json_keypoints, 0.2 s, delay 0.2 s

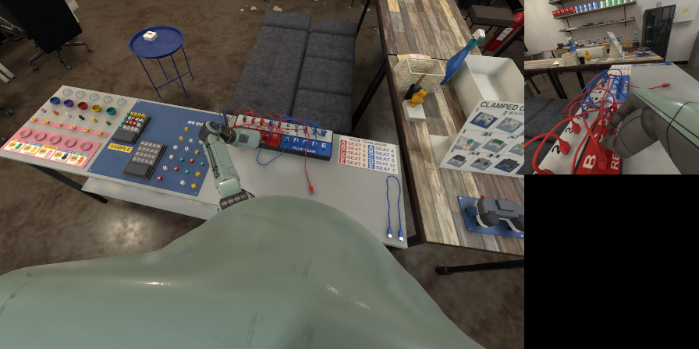R 694 185 61, 65 -4 -76, -9 -100 -2, 0, tips 20 42 148, 22 68 150, 8 54 76, -13 51 67. Base. Camera 89 14 848, 46 11 -88, 23 -97 0
{"arm": {"points": [615.4, 190.1, 151.9, 694.4, 195.4, 61.1, 692.6, 175.5, 60.7], "thumb": [19.9, 42.3, 148.5], "index": [22.4, 68.4, 150.3], "middle": [8.0, 53.9, 75.7], "ring": [-13.4, 51.3, 67.3]}, "base": [0.0, 0.0, 0.000]}

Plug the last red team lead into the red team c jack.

{"arm": {"points": [619.7, 188.0, 148.3, 695.7, 194.7, 55.2, 694.0, 174.8, 54.5], "thumb": [20.8, 52.7, 145.0], "index": [23.6, 58.3, 146.2], "middle": [8.0, 53.9, 75.4], "ring": [-13.5, 51.3, 67.1]}}
